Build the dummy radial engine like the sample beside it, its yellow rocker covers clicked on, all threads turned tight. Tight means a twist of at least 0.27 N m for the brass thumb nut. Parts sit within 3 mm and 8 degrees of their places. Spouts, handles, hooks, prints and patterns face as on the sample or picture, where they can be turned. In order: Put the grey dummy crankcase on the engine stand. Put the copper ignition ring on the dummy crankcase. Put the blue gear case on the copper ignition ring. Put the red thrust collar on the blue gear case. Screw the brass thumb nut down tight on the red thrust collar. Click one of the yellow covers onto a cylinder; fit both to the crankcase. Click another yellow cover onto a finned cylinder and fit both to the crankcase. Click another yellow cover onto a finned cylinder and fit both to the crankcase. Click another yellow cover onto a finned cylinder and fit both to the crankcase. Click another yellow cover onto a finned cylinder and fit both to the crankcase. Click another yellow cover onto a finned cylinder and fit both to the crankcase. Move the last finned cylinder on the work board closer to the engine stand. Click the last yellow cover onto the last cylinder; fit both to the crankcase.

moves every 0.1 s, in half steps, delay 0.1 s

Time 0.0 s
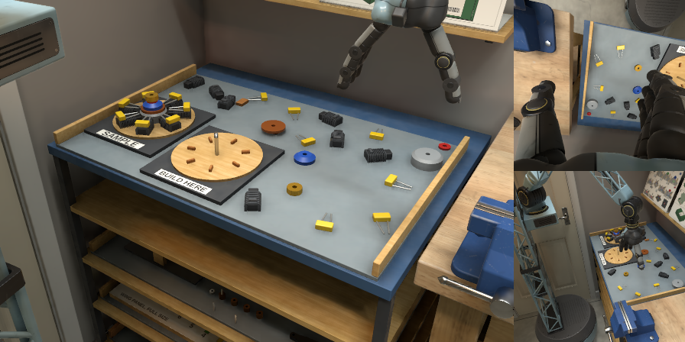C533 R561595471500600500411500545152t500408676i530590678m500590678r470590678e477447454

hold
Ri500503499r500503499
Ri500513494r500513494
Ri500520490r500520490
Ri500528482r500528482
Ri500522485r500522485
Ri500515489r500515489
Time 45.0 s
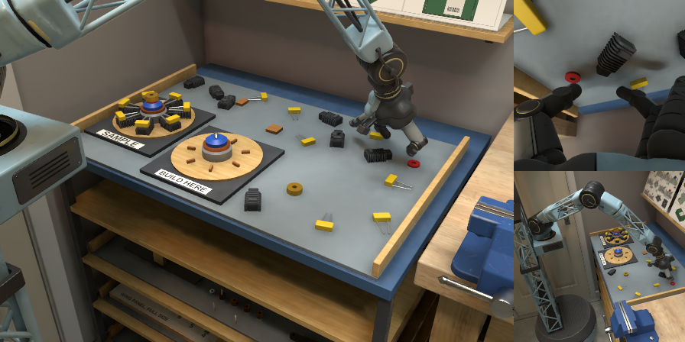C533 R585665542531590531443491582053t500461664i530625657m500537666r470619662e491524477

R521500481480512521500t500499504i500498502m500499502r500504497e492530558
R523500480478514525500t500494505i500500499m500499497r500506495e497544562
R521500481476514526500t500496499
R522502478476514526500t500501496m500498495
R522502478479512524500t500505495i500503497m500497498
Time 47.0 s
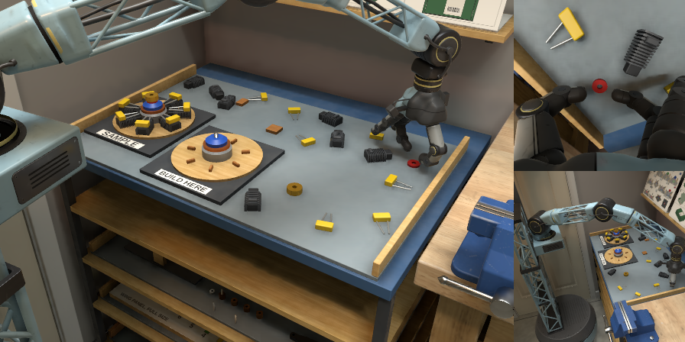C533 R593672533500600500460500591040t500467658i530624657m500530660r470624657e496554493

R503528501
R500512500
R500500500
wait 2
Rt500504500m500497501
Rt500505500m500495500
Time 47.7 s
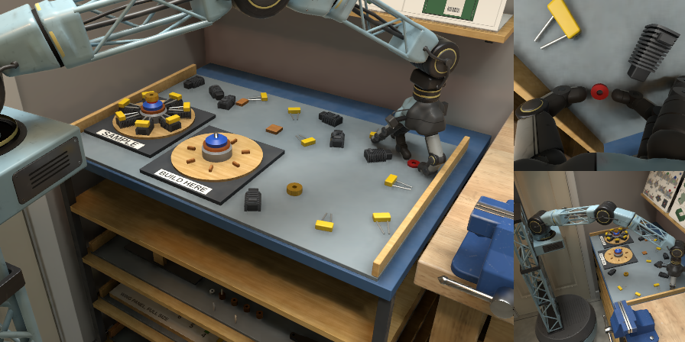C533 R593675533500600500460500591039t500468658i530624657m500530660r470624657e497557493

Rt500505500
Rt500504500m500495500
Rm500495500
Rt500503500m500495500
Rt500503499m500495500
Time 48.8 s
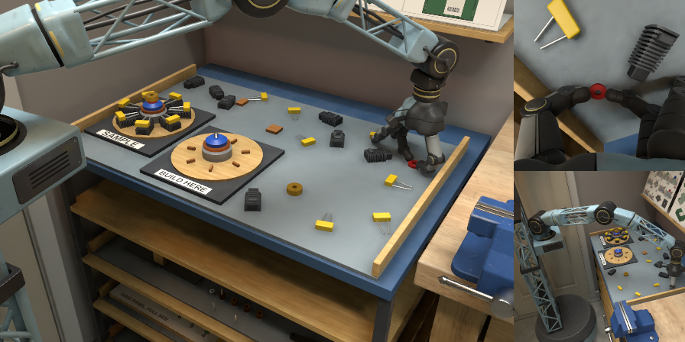C533 R593675533500600500460500591022t500474658i530622659m500520660r470622659e497557493

R500488500i500492506m500495498r500492506
R500472500t500503499i500492506m500496499r500492506
R500452500t500504499i500492505r500492505
R489434502i500492505r500492505
R475422501i500492505m500495499r500492505
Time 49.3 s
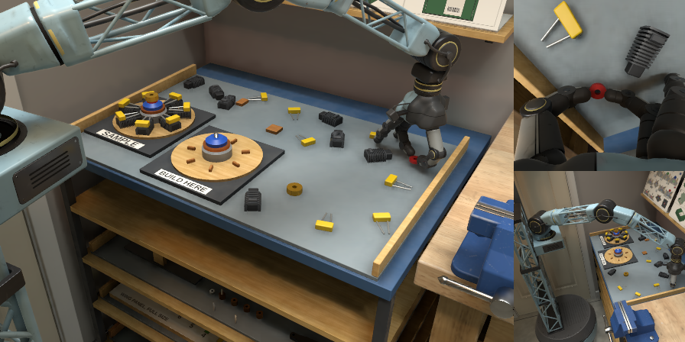C533 R593668533500600500460500591021t500475658i530610668m500518660r470610668e495550492

R453420502i500492505m500495498r500492505
R427428502
R406446502
R395464504
R388480503
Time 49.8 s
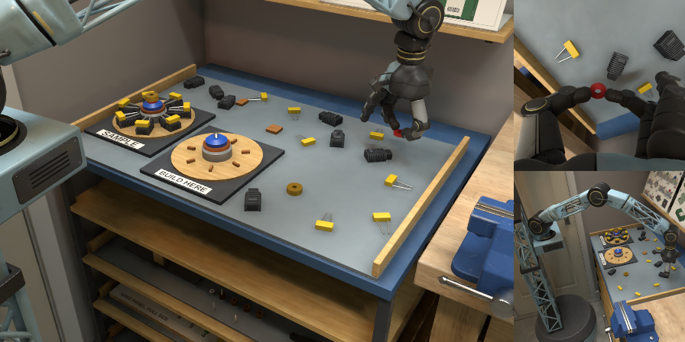C533 R577651534501600500460500592021t500475658i530602673m500519660r470602673e483522492

R384492504
R384498504e442430511
R384500504e443438513
R385500503
R385500503
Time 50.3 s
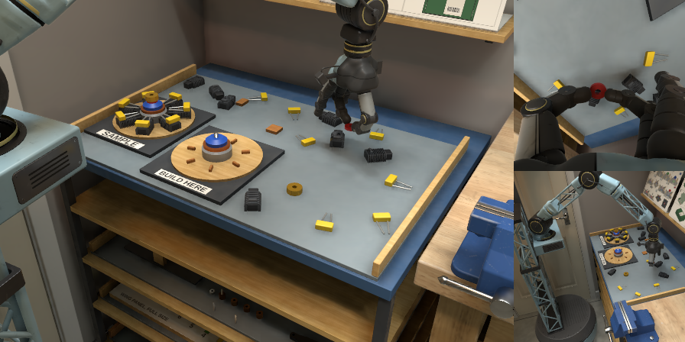C533 R547650535501600500460500592021t500475658i530601673m500519660r470601673e468503494

R385498505
R385500505
R385500505
R385500503
R385498503
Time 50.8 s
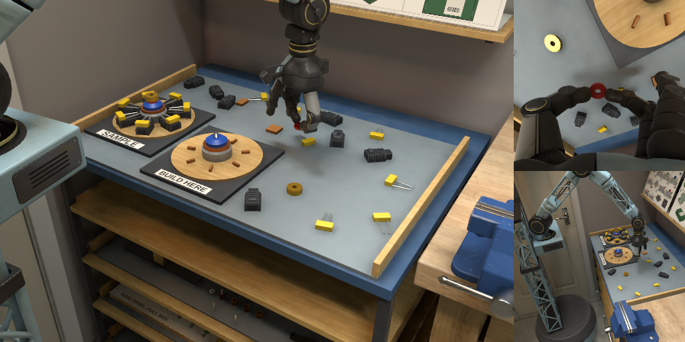C533 R518650536501600500460500592021t500475658i530601673m500519660r470601673e454491496

R384498504
R384500504
R385500503e440470512
R393500503
R404500503
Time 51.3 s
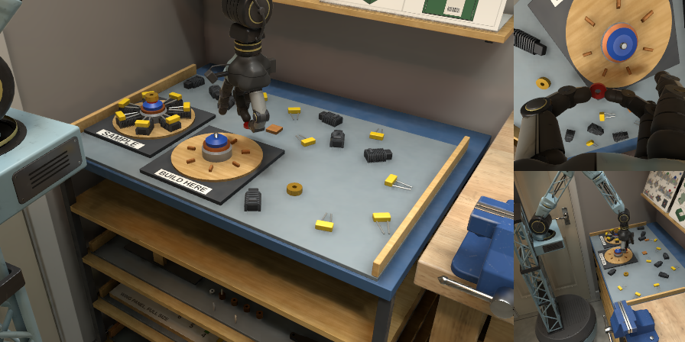C533 R488650537501600500460500592021t500475658i530601673m500519660r470601673e438482498

R427500502
R454500501
R475500501
R489500502
hold
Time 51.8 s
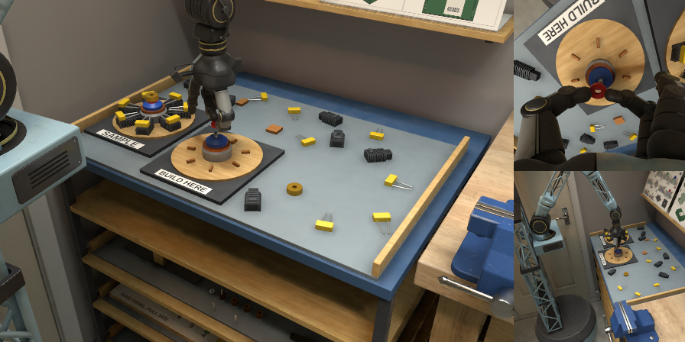C533 R474650538500600500460500592021t500475658i530601673m500519660r470601673e433480499

hold
hold
hold
R498516501
R498530504
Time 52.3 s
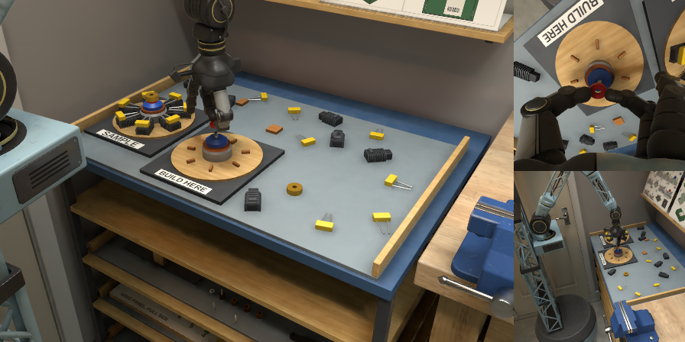C533 R474651538500600500460500592021t500475658i530601673m500519660r470601673e433480499

R500528504
R502516503
R502508499
R502506499
R503506501
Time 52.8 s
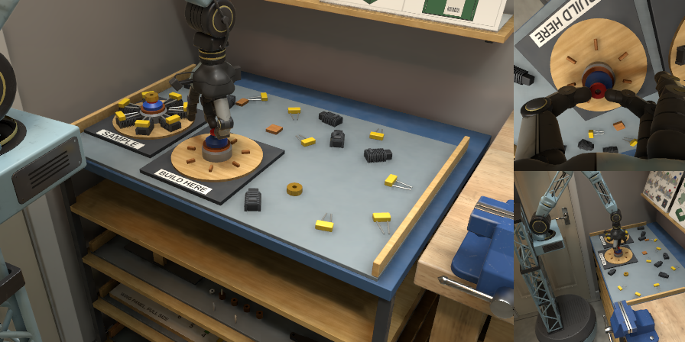C533 R474655538500600500460500592021t500475658i530601673m500519660r470601673e436483502

hold
R500502500
hold
hold
R500504500
R499506498
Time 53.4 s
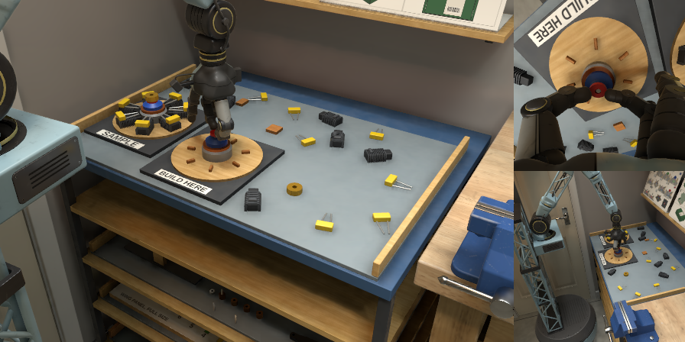C533 R474656539500600500460500592021t500475658i530601673m500519660r470601673e436484502

R499508498
R500506500
R500506500
R500506500
hold
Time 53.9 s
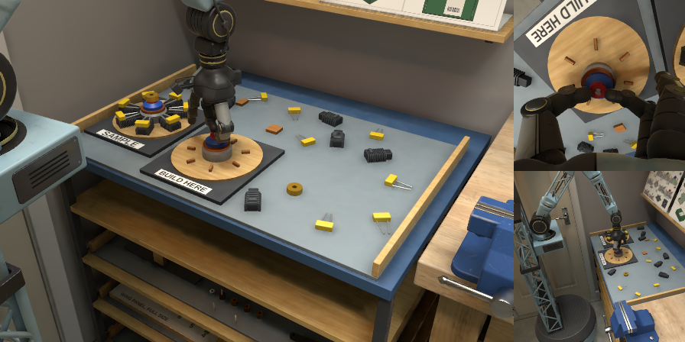C533 R474658538500600500460500592021t500475658i530601673m500519660r470601673e437485503

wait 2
Rt500501500m500497499
R500500500t500500501m500499500
Rt500499500m500501500
hold
Rt500498500m500502500
R500498500t500498500i500503498m500503500r500503498
R500492500t500495500i500513492m500507500r500513492
R500486500t500492500i500516490m500510500r500516490
R499478498t500494500i500516489r500516489
R500470500t500497500i500511491r500511491
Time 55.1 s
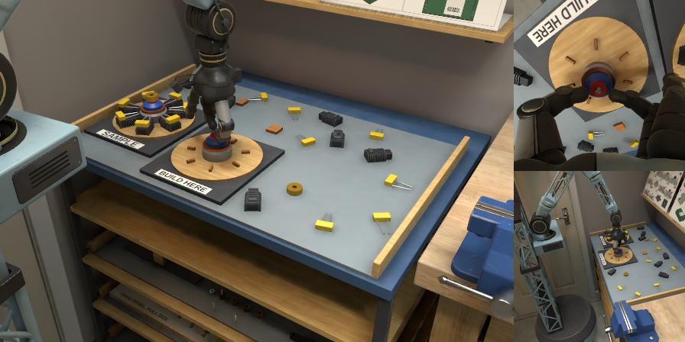C533 R474655538500600500460500592037t500468658i530616664m500528660r470616664e436483502

R500466500i500508493r500508493
R500468500
R500476500
R500484500
Ri500501499
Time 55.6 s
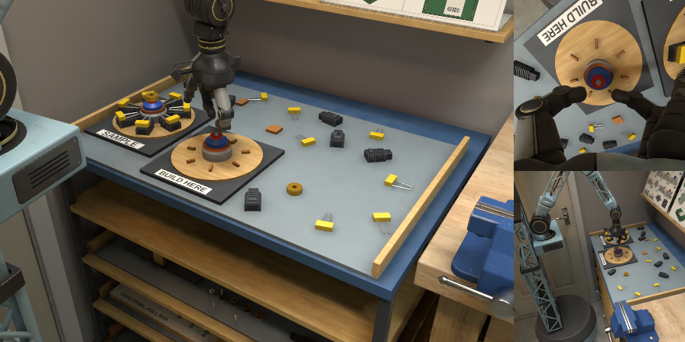C533 R474648538500600500460500592040t500467658i530624658m500530660r470624657e432479498

R500498500
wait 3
Rt500498502m500503502
Rt500487512m500515512
Rt500466519m500537519
Rt500449516m500546516
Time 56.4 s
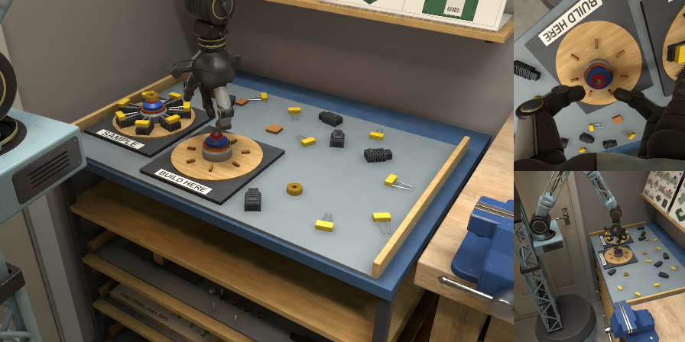C533 R474648538500600500460500592067t500456669i530625657m500546672r470624657e432479498

Rt500454507m500539507
Rt500473501m500523500
Rt500485497m500513498
Rm500507499
hold
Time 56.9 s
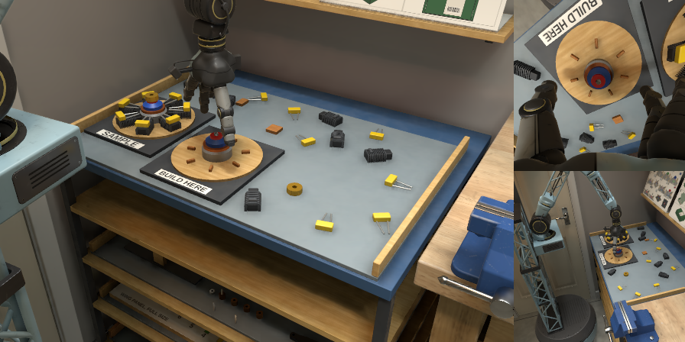C533 R474648538500600500460500592152t500409676i530625657m500589678r470624657e432479498

R502500499t500502500m500496500
R506500494500502500500t500506500m500491500
R516500488500504500500t500510500m500489500
R527498479500506500500t500511499m500490499
R539498472500508500500t500510499m500490499
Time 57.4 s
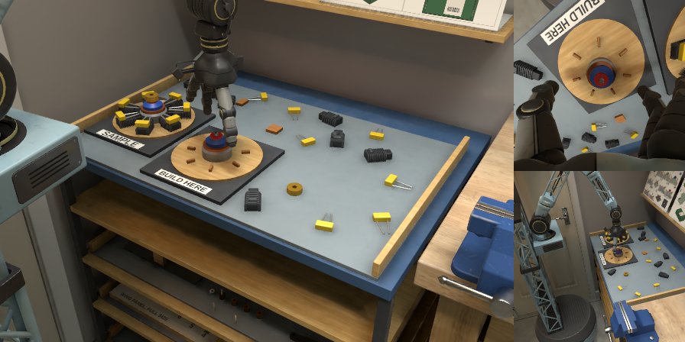C533 R477648536500600500462500592138t500418676i530625657m500578678r470624657e434479496

R545500466500508500500t500508500m500490500
R549500464500510500500t500507500m500489500
R550500463500510500500t500506500m500489500
R552500462500510500500t500507500m500488500
R550502463500510500500t500508500m500489500
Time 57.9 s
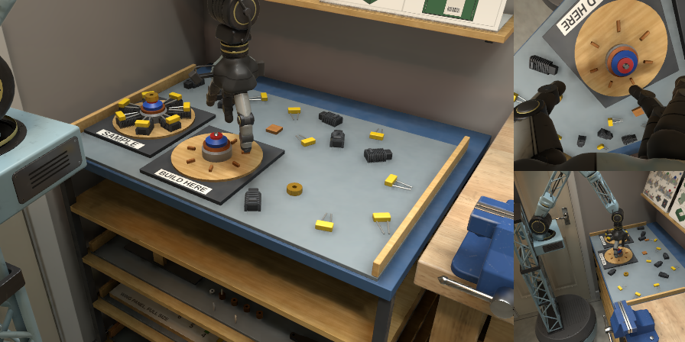C533 R489648527500600500470500595111t500428676i530625657m500562678r470624657e440480492

R550504463500510500500t500508500m500488500e521508492
R550506463500510500500t500509500m500488500e522510494
R549512464499510498500t500509500m500488500e528514493
R549520462499510498500t500509500m500488500e536518490
R550526463500510500500t500509500m500488500e540522493
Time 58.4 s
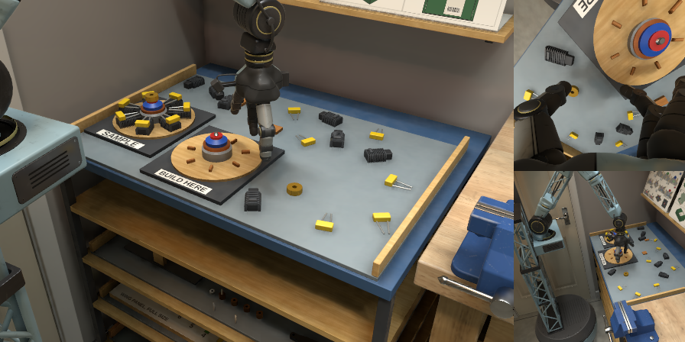C533 R502651517500600500479500598082t500439676i530625657m500545678r470624657e448483489

R550528463500510500500t500510500m500489500
R549530464500510500500t500510500m500495500
R549530464499510498500t500509500m500496500
R547528465499510498500t500510500
R542524468502508499500t500511500
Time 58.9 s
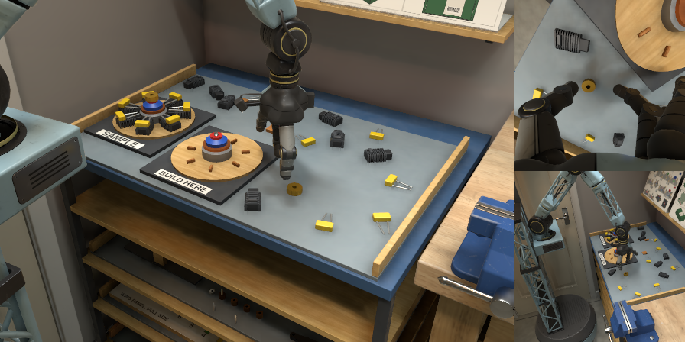C533 R515658508500600499487501599059t500452676i530625657m500535678r470624657e458490487

R532518476502506499500t500512500
R520512483500506500500t500502499i500499501m500495499r500499501
R510506494t500501499i500501500m500499500r500501499
R503502498t500503499
Rt500503500i500499500m500499500r500501500
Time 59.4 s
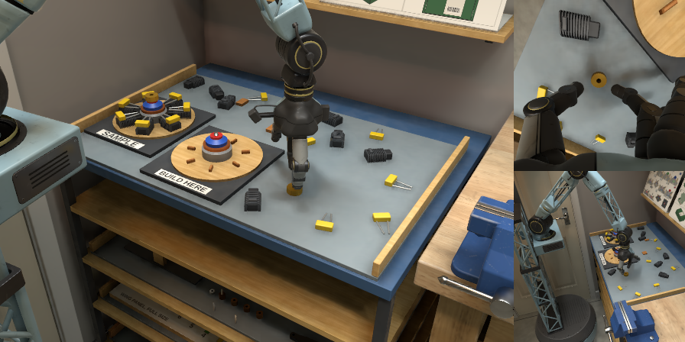C533 R520661504499600500491500600049t500460676i530626656m500532678r470624657e463493485

Rt500506500i500496504m500494499r500495504
Rt500501500i500501499m500501500r500499500
Rt500502500i500504496r500500499
Ri500503497r500503497
Rr500503497
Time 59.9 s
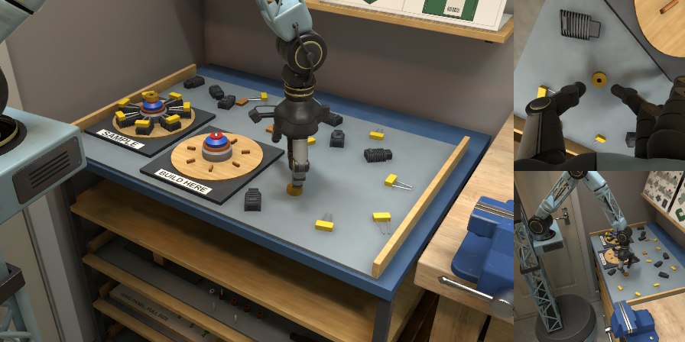C533 R520661504500600500491500600045t500464676i530624657m500532678r470619662e463493485

hold
R500508500r500503497
R500522500r500504497
R499534498
R501538497
R501532497r500505496
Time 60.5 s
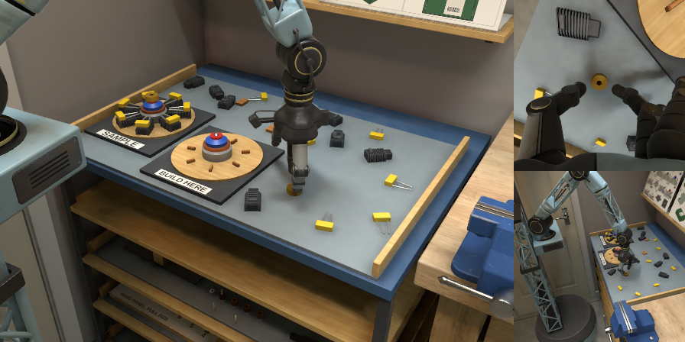C533 R520666504500600500491500600045t500464676i530625657m500533678r470619662e466497487

R500524500r500505496
R500514500
hold
R500502500r500502498
hold
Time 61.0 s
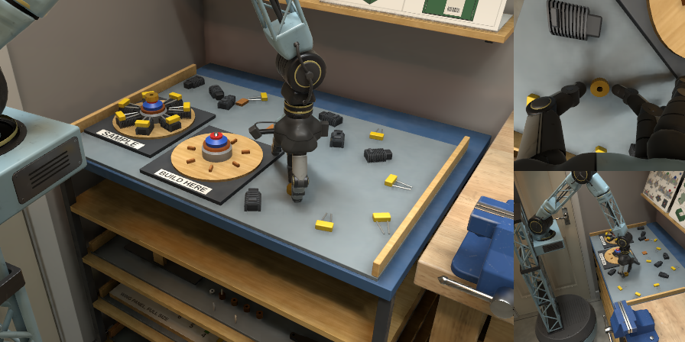C533 R520670504500600500491500600046t500464676i530625657m500533678r470623659e468499487

hold
Rr500503497
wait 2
Rt500503500m500497500r500502498
Rt500505500m500496500
hold
Rt500505500m500495500
Rt500505500m500495500
Rt500505500m500496500
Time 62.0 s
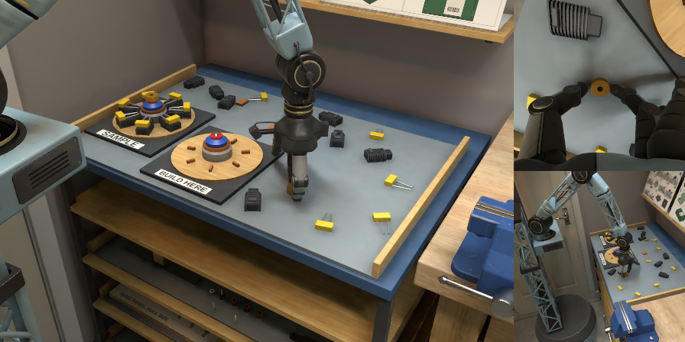C533 R520670504500600500491500600038t500468676i530625657m500529678r470622660e468499487

Rt500505500m500495500
Rt500506500m500495500
Rm500495500
Rt500503499m500498499
Rt500506498i500497503m500494498r500501499
Rt500509497i500493506m500490496r500497502
R498498501m500489496r500493505
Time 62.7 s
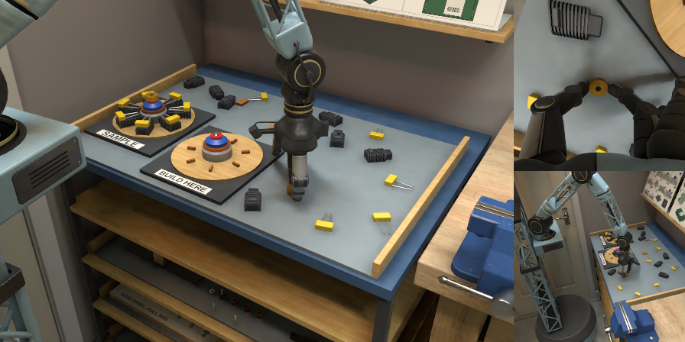C533 R520670504500600499491501600032t500469676i530624658m500524678r470621661e468499488

R498490501t500510497i500492506r500492506
R498474501502498499500i500492506m500489497r500495504
R497456502502494499500i500492506r500498501
R489438509500486500500t500508498i500492505
R477426516500472500500i500492505
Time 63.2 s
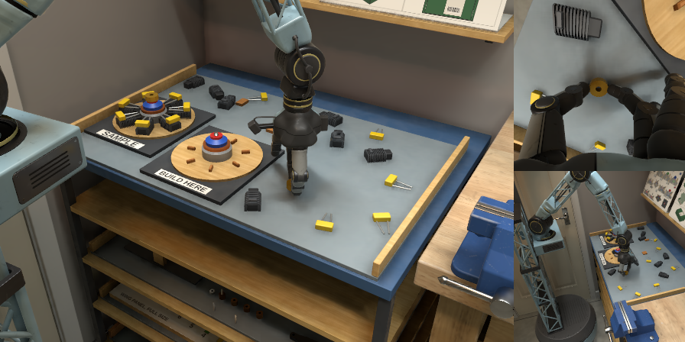C533 R519664504500600500488500599030t500471676i530612667m500524678r470607671e464493485

R464422526500456500500i500492505r500502498
R452428533500442500500i500492505
R445442540498432501500i500492504e451458485
R442460544498428501500e462470490
R440476545500428500500e473480493
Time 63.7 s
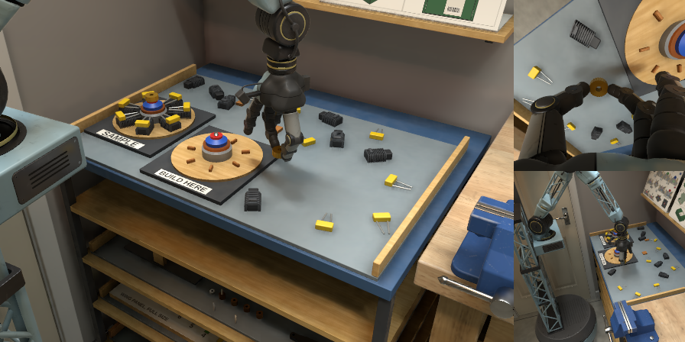C533 R508647512501600500445500583030t500471676i530599674m500524678r470602674e451481480

R441490542501428502500i500496501e483488494
R441496542501426502500e489492497
R442500544500426500500e495496499
R440500545500426500500e495496499
R439500543501428502500
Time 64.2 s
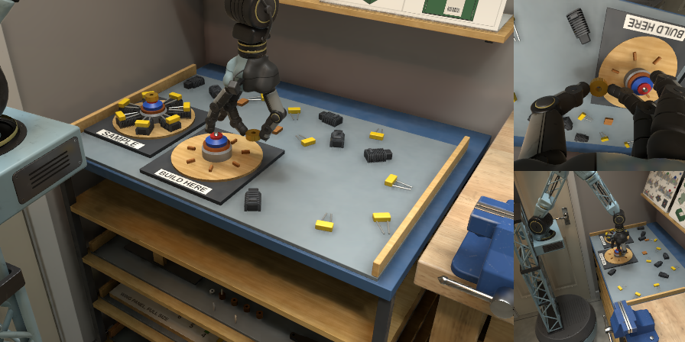C533 R493645523501600500405501532030t500471676i530594676m500524678r470602674e447479480

R439498543501428502500
R441500542500428500500
R445500540500432500500
R451500536501440502500
R462498527501454502500
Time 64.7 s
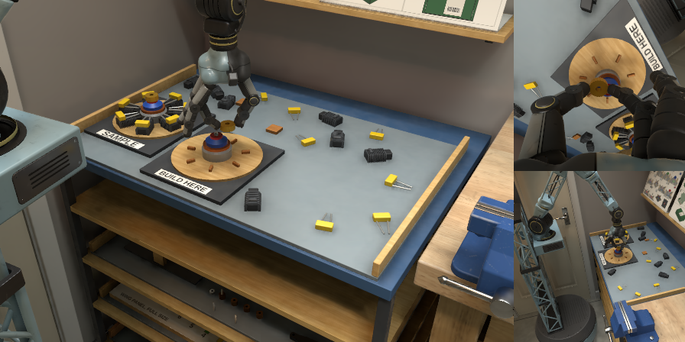C533 R478645534500600500405500469030t500471676i530594676m500524678r470602674e446479480

R477498516501470502500
R487500510500484500500
R495500503
hold
hold
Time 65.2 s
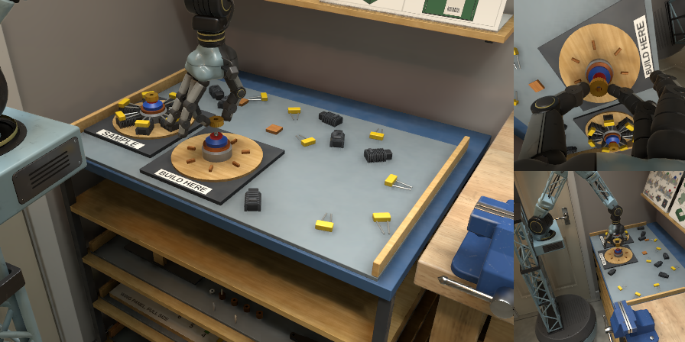C533 R474645538500600500413500451030t500471676i530594676m500524678r470602674e446479481

R500500500
hold
hold
hold
R500516500
R498530501
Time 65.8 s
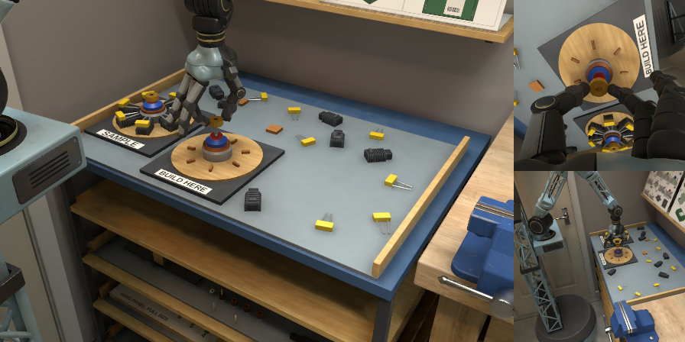C533 R474645538500600500413500451030t500471676i530594676m500524678r470602674e447479481

R498528501
R498514501
R498506501
R498508501
hold
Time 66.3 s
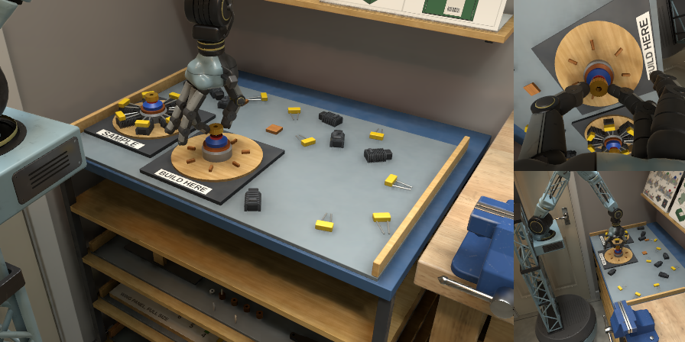C533 R473650538500600500413500451030t500471676i530594676m500524678r470602674e449482484

R500504500
hold
R500502500
hold
hold
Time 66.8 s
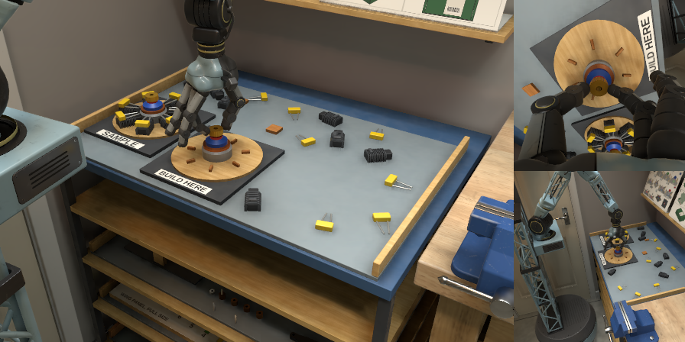C533 R473651538500600500413500451030t500471676i530594676m500524678r470602674e449482485

R502500499
R503500498500502500500
R503502498500522500500
R503502498500546500500
R503502501500578500500
R502502499500600500500e460494538
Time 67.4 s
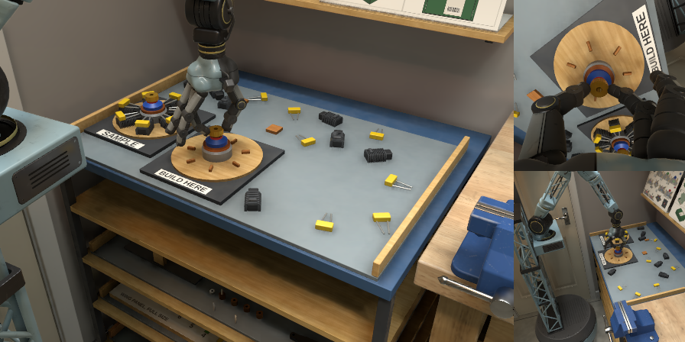C533 R474651538500600500404500471029t500472676i530594676m500524678r470602674e447482487

R502502499500612500500
R500502500499614498500
R502502499499614498500t500506499m500487496
R502502499499614498500
R502502499500616500500
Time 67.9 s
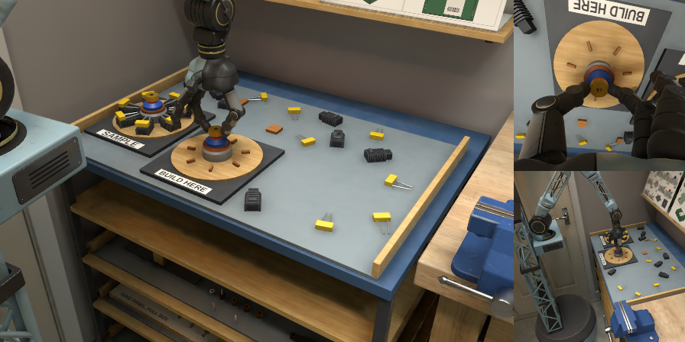C533 R474652538500600500423500563029t500472676i530594676m500524678r470602674e437481497

R502502499500616500500
R502502499498614501500
R501502497498614501500
R501502497500614500500e457508542
R501502497499614498500
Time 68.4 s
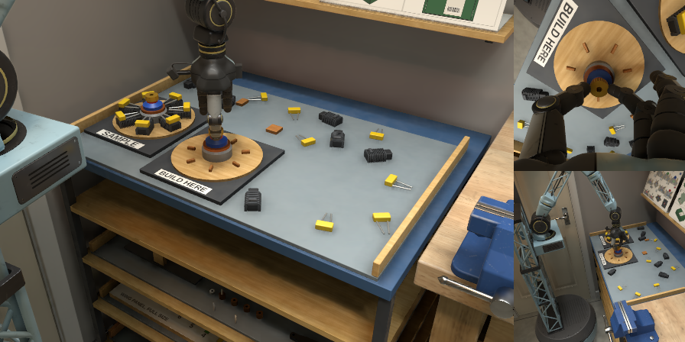C533 R474652538500600500513500599029t500472676i530594676m500524678r470602674e427482505

R499502498497614499500
R499504498498614501500
R501502497500614500500
R501502497500614500500
R499504498500612500500
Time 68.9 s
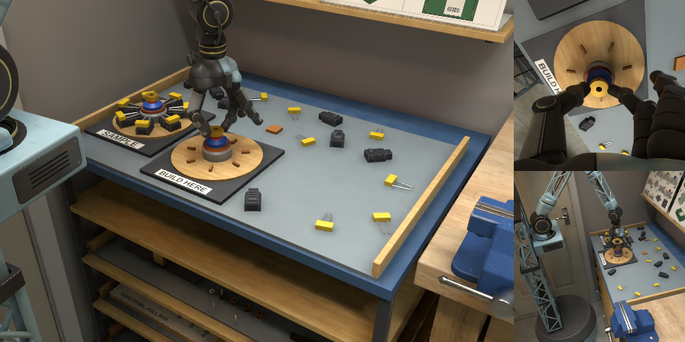C533 R474651538500600500591500542029t500472676i530594676m500524678r470602674e417485515

R499504498500610500500
R499502498499610498500e450524546
R499504498497608499500
R497504499498606501500
R499504498500604500500
